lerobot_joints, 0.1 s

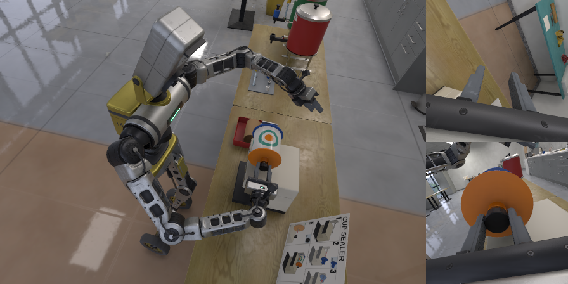R joints 42 21 -39 77 -54 68 -74, 474 20 321, -14 99 0, 99 14 -8, 35. L joints 88 58 -74 99 -128 73 101, 604 322 423, 76 14 -64, 59 -57 57, 40. Torso joints 464. Base. Camera 449 -582 1134, -19 61 -77, 93 36 5
{"right_j1.pos": 42.1, "right_j2.pos": 21.3, "right_j3.pos": -39.4, "right_j4.pos": 77.1, "right_j5.pos": -54.0, "right_j6.pos": 68.3, "right_j7.pos": -74.3, "right_grip.pos": 32, "left_j1.pos": 88.5, "left_j2.pos": 57.8, "left_j3.pos": -73.9, "left_j4.pos": 99.3, "left_j5.pos": -127.6, "left_j6.pos": 72.8, "left_j7.pos": 101.0, "left_grip.pos": 36, "t1.pos": 463.6, "forward.pos": 0.0, "left.pos": 0.0, "turn_left.pos": 0.0}

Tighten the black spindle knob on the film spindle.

{"right_j1.pos": 44.2, "right_j2.pos": 23.6, "right_j3.pos": -44.0, "right_j4.pos": 77.3, "right_j5.pos": -50.0, "right_j6.pos": 66.0, "right_j7.pos": -47.6, "right_grip.pos": 0, "left_j1.pos": 88.5, "left_j2.pos": 57.8, "left_j3.pos": -73.9, "left_j4.pos": 99.2, "left_j5.pos": -127.5, "left_j6.pos": 72.8, "left_j7.pos": 100.9, "left_grip.pos": 36, "t1.pos": 463.5, "forward.pos": -0.1, "left.pos": 0.0, "turn_left.pos": 0.0}
